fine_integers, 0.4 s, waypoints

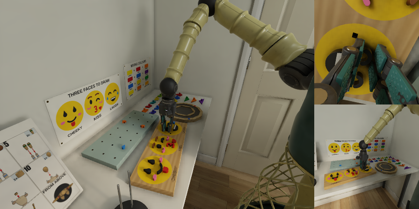R 582 -394 44, 0 -1 -100, 90 -43 0, 19. Base. Camera 751 277 510, -15 -89 -43, -99 16 0
58242,-39407,4431,26503,16725,-107,1941,0,0,0

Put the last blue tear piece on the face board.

59259,-38870,6556,26580,16613,-114,1941,11,3,0
